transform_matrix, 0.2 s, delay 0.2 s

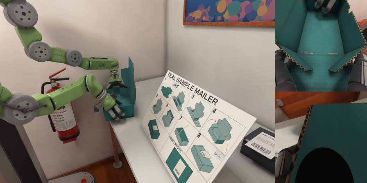R 464 21 17, 58 -7 -81, 11 99 -1, 8, tips 18 -17 127, 18 7 123, -18 6 128, -18 -17 127. L 469 255 20, -7 -70 -71, -100 10 0, 126, tips 18 87 139, 18 -89 137, -18 -85 140, -18 83 141. Base. Camera 375 -710 490, 22 88 -42, 96 -27 -7
right matrix: -0.809 0.110 0.578 0.464 0.086 0.994 -0.069 0.021 -0.582 -0.006 -0.813 0.017; gripper: 0.008; thumb: 0.018 -0.017 0.127; index: 0.018 0.007 0.123; middle: -0.018 0.006 0.128; ring: -0.018 -0.017 0.127
left matrix: -0.068 -0.995 -0.072 0.469 -0.708 0.099 -0.700 0.255 0.703 0.003 -0.711 0.020; gripper: 0.126; thumb: 0.018 0.087 0.139; index: 0.018 -0.089 0.137; middle: -0.018 -0.085 0.140; ring: -0.018 0.083 0.141
base: 0.000 0.000 0.000

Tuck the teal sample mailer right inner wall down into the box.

right matrix: -0.805 0.101 0.584 0.464 0.084 0.995 -0.057 0.024 -0.587 0.003 -0.809 0.016; gripper: 0.000; thumb: 0.018 -0.008 0.123; index: 0.018 0.000 0.118; middle: -0.018 -0.013 0.111; ring: -0.018 0.001 0.118
left matrix: -0.074 -0.995 -0.066 0.467 -0.702 0.099 -0.706 0.251 0.709 -0.006 -0.705 0.017; thumb: 0.018 0.084 0.141; index: 0.018 -0.088 0.137; middle: -0.018 -0.083 0.141; ring: -0.018 0.082 0.142
